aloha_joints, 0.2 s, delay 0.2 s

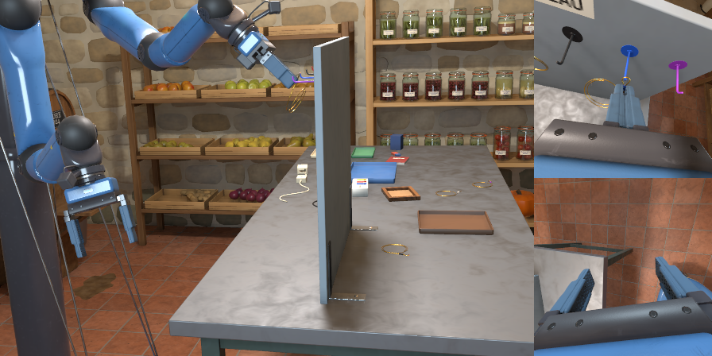R joints 42 1 115 3 -95 -146, 403 -491 982, 29 -20 -94, -93 -28 -23, 94. L joints -42 65 50 -28 -79 -136, 721 -218 1266, 70 -2 -71, 6 -99 8, 4. Torso joints 785. Base. Camera 1017 -1584 1394, -24 94 -24, 97 24 -5
[-0.728, 1.127, 0.874, -0.483, -1.379, -2.378, 0.04, 0.730, 0.021, 1.999, 0.045, -1.667, -2.548, 1.00, 0.785, 0.000, 0.000, 0.000]

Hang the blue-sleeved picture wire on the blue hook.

[-0.728, 1.085, 0.894, -0.529, -1.298, -2.351, 0.00, 0.730, 0.021, 1.999, 0.045, -1.667, -2.548, 1.00, 0.785, 0.000, 0.000, 0.000]
